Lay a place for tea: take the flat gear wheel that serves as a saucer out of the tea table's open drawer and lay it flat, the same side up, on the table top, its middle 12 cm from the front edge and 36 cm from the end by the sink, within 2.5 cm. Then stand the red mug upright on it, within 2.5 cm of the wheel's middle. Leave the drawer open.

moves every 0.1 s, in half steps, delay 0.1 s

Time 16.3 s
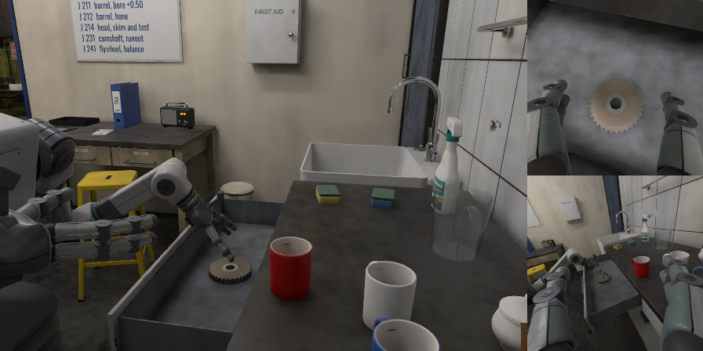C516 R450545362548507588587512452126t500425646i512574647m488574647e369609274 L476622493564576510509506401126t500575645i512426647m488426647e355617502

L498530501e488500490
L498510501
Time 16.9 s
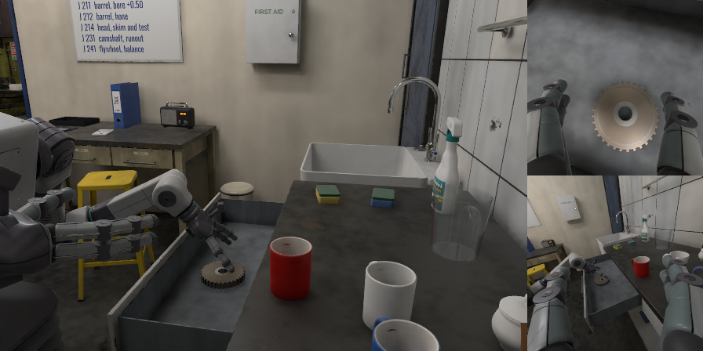C516 R450545362548507588587512452126t500425646i512574647m488574647e369609274 L476628493564576510509506401126t500575645i512426647m488426647e351617499

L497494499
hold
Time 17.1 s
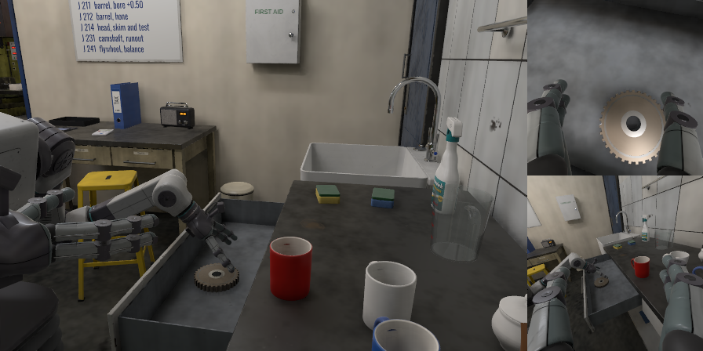C516 R450545362548507588587512452126t500425646i512574647m488574647e369609274 L476628493564576510509506401126t500575645i512426647m488426647e351617499

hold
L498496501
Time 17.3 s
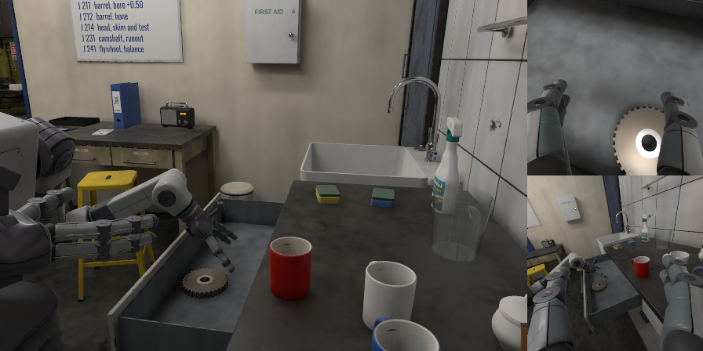C516 R450545362548507588587512452126t500425646i512574647m488574647e369609274 L476628493564576510509506401126t500575645i512426647m488426647e351617499

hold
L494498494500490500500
